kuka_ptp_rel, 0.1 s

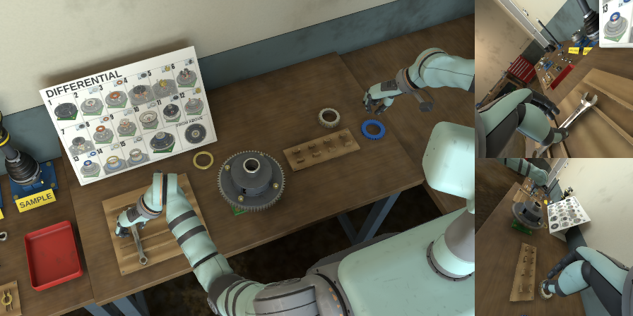R joints 52 72 -56 106 105 -55 0, 473 -229 203, 0 0 -100, 58 82 0, 0, tips 12 30 105, 13 48 106, 5 37 63. L joints 24 12 15 79 3 -112 111, 465 459 44, 0 7 -100, 0 -100 -7, 26, tips 13 -20 104, 18 -59 105, 3 -58 105. Torso joints 329. Base. Camera -87 366 1180, 49 -18 -85, -37 -93 -1

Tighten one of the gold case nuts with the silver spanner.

L: PTP_REL {A1 0.06, A2 0.09, A3 -0.01, A4 -0.19, A5 0.00, A6 0.14, A7 0.00}
L: GRIP(26.0)
